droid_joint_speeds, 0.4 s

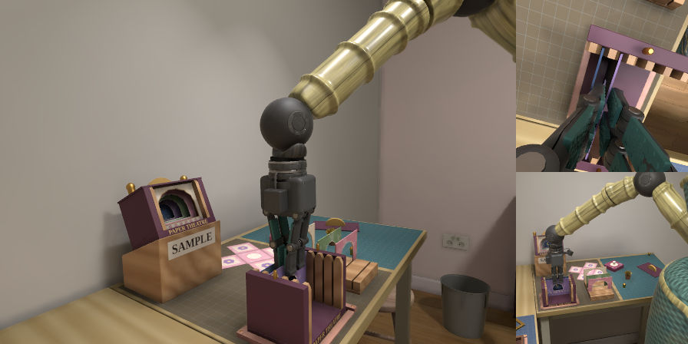R joints 134 -15 33 83 -18 -52 -32, 740 203 106, -1 -1 -100, -97 23 0, 7. Torso joints 536. Camera 578 709 317, 39 -91 -11, -92 -39 -3

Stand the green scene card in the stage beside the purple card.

[0.04, 0.02, 0.02, 0.00, 0.01, -0.05, -0.01, 0.92, 0.000]
